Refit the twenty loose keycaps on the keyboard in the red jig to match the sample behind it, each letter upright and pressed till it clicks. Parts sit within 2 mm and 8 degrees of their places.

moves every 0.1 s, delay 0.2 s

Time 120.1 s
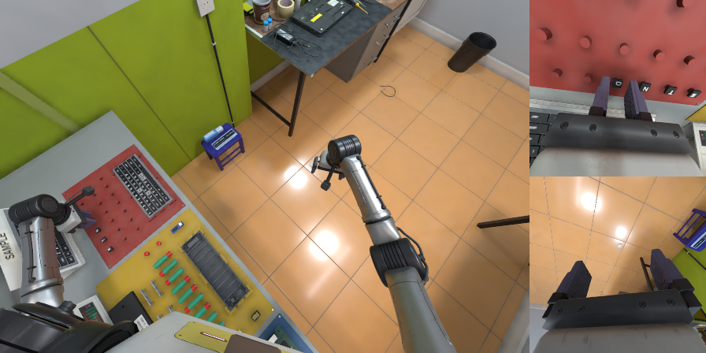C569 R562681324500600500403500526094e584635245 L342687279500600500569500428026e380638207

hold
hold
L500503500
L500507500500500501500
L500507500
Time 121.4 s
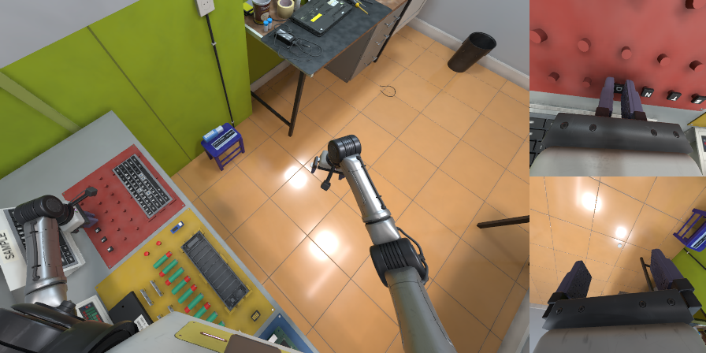C569 R562681324500600500403500526094e584635246 L342690279500600500570500428015e381639207

L502491501500502500500
L508490505500511500500
L516493510500521500500e491493498
L527495516500530500500
L537496521500536500500
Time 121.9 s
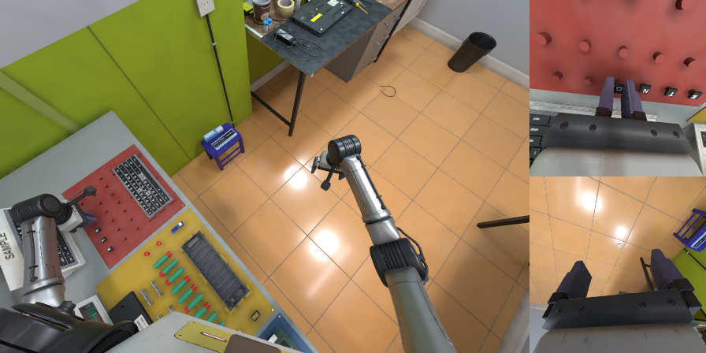C569 R562681324500600500403500526094e584635246 L345686281500600500558500418015e379637207

L545498526500540500500
L550499529500542499500
L551500530500543499500
L550500530500543500500
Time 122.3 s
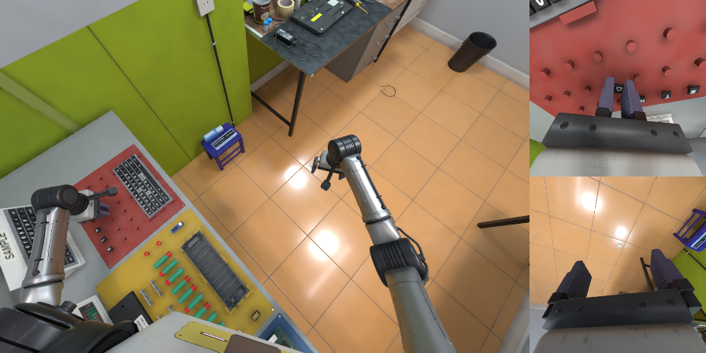C568 R560681326500600500403500525094e582636248 L361686291499600500507500400015e374635211

L548501528500541500500
L542503525500539499500
L532505519500534499500
L522506513500527500500
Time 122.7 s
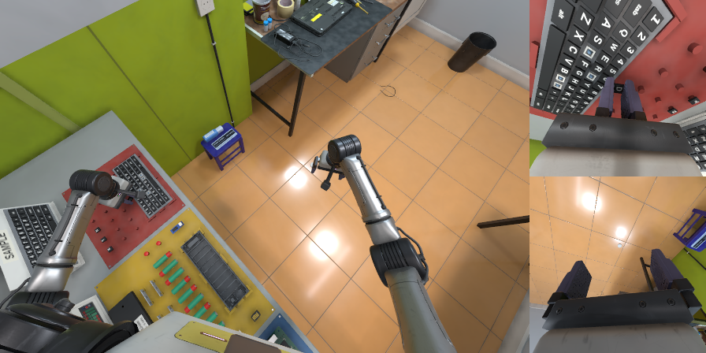C568 R559681326500600500403500525094e582636248 L378686302499600500455500411015e371633222

L512505507500516500500
L504504502
L500502500
hold
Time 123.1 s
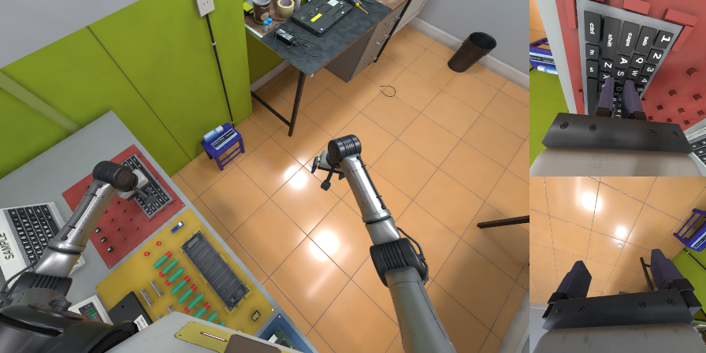C568 R559681326500600500403500525094e582636248 L386688306499600500429500430015e370632227

hold
hold
L500502500
L500504500
L500504500
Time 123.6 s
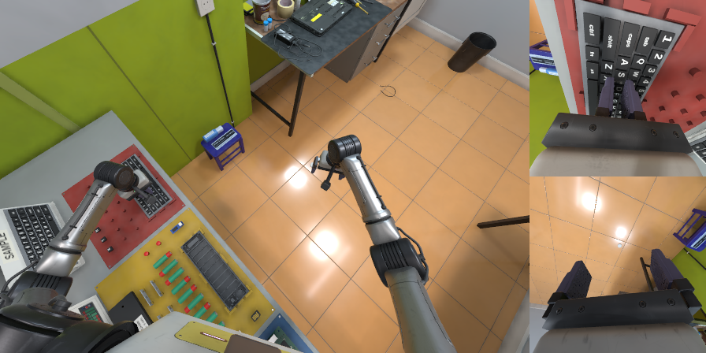C568 R559681326500600500403500525094e582636248 L386689306500600500429500430015e371633227

L500502500500500499510
L500501500500500499506
hold
hold
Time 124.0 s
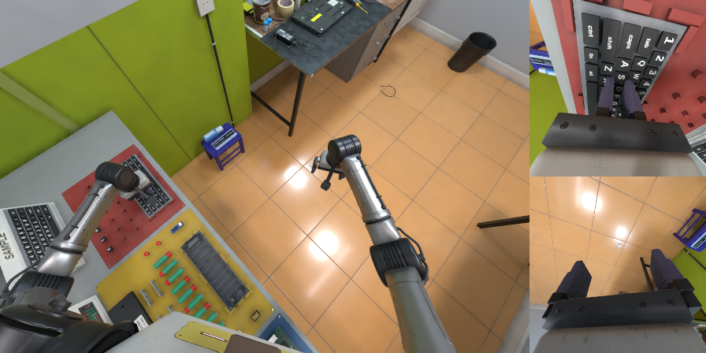C568 R559681326500600500403500525094e582636248 L386690306500600500429500430015e371633227

hold
hold
hold
L500497500
L500495500500500500479
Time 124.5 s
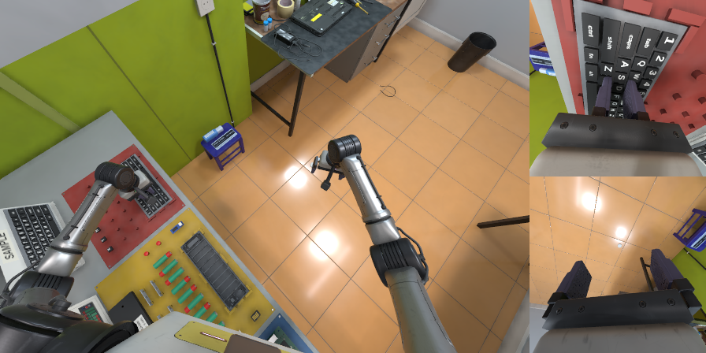C568 R559681326500600500403500525094e582636248 L386690306500600500429500430021e371633227

hold
L500499500
hold
hold
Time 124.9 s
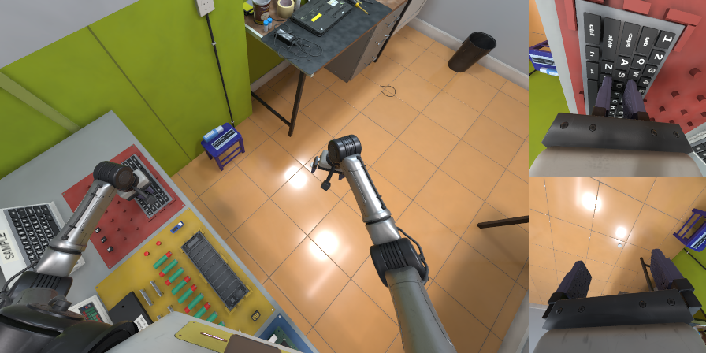C568 R559681326500600500403500525094e582636248 L386689306500600500429500430020e371633227

hold
hold
hold
hold
